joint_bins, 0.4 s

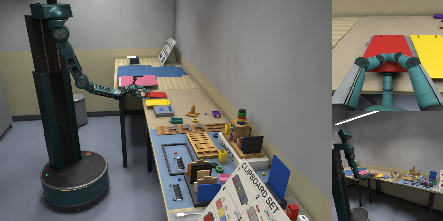R joints -52 10 62 126 -39 -6, 388 477 856, 63 73 -26, 56 -66 -49, 2, tips 0 -7 153, 7 4 153, -11 6 153. Torso joints 691. Base. Camera 1724 -975 1569, -57 72 -40, 78 62 1

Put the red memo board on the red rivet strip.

128 121 164 34 153 244 27 128 120 128 134 132 128 121 132 128 128 128 128 128
